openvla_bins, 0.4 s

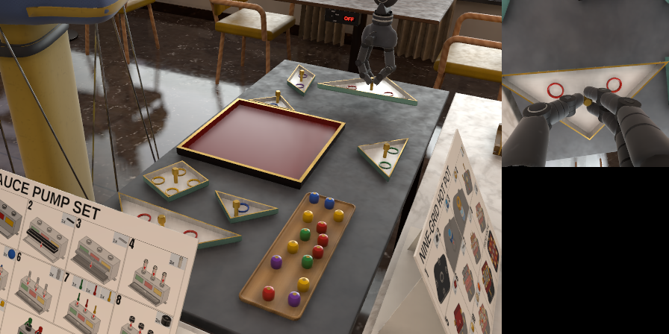R 393 -287 1657, -2 84 54, -76 -36 55, 1, tips 0 -14 176, 15 6 177, -15 13 178. Base. Camera 737, 2 -85 -53

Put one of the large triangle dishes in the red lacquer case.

85 145 77 132 58 86 0 128 128 128 128 128 128 128 128 128 128 128 128
